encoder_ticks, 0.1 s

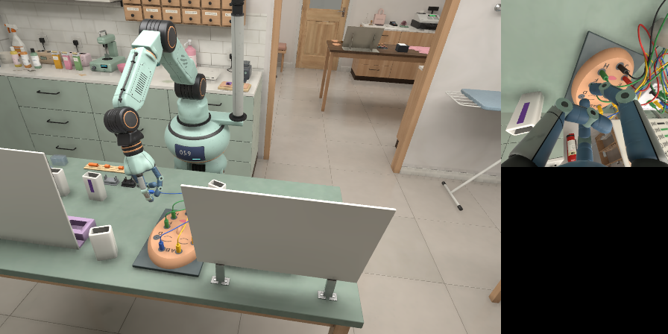R joints 4 34 87 22 48 -97, 580 30 128, 13 27 -96, 18 94 29, 26, tips 0 28 102, 15 9 147, -15 9 147. Torso joints 284. Base. Camera 1332 417 755, -84 -8 -54, -12 99 4
2091,2431,3034,2302,2591,947,26,0,28,102,15,9,147,-15,9,147,284,0,0,2048

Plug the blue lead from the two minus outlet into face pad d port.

2032,2377,3128,2072,2547,1117,27,0,28,103,16,9,146,-15,9,147,284,0,0,2048
